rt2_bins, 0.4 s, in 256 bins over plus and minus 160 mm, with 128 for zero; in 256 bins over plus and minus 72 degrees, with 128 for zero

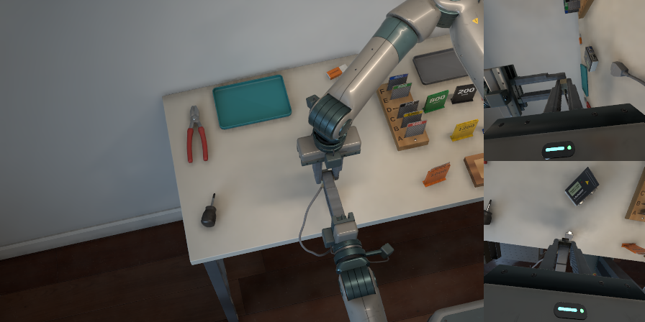R 449 -479 138, 0 1 -100, -100 0 0, 30. L 450 -470 133, -1 -100 -2, 0 2 -100, 14. Camera 665 144 1473, -2 -47 -88, -98 20 -8

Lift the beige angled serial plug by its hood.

0 128 128 128 127 128 128 155 128 128 128 128 128 128 255
